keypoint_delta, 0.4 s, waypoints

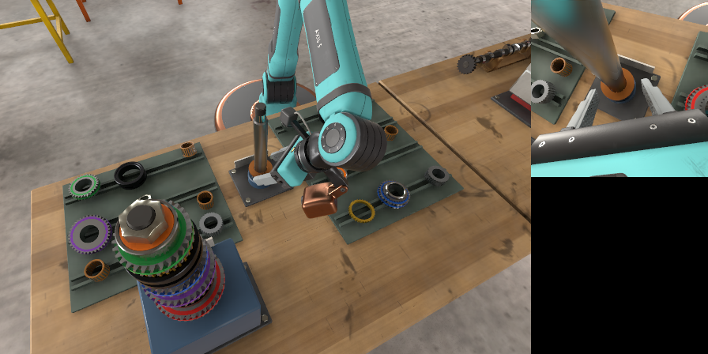R 14 505 380, -58 75 33, 50 0 87, 68. Camera 559, 1 82 58, 100 -1 0

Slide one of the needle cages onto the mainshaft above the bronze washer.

R601465523521511500494510471
